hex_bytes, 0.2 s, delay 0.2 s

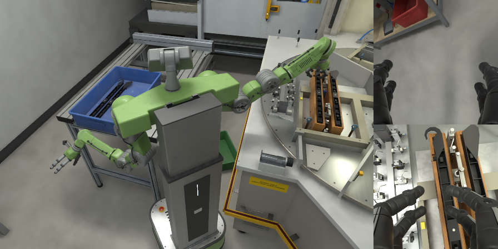R 702 807 1260, 25 86 43, 90 -4 -44, 32, tips 18 -24 146, 18 24 146, -18 24 146, -18 -24 146. L -790 1193 958, -66 71 -25, 27 54 80, 126, tips 18 74 147, 18 -74 147, -18 -74 147, -18 74 147. Camera 1918, -3 68 73, 100 4 0

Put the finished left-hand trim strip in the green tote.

7728947D87FA7E885EBD8800800800800800800800800800800800800800800800800800800000800800800800800800800800800800800800
